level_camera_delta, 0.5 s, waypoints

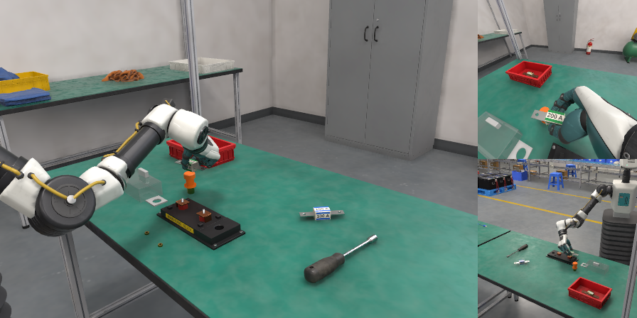R -147 396 1041, -45 79 42, 68 0 74, 21, tips 15 28 124, 24 64 125, 6 65 125, -10 43 56, -22 42 51. Base. Camera 513, -1 35 94, 100 4 0

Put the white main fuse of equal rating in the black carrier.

R498498500500500500485t502517495i499490497m500493498r500500500l501499500 B430480452
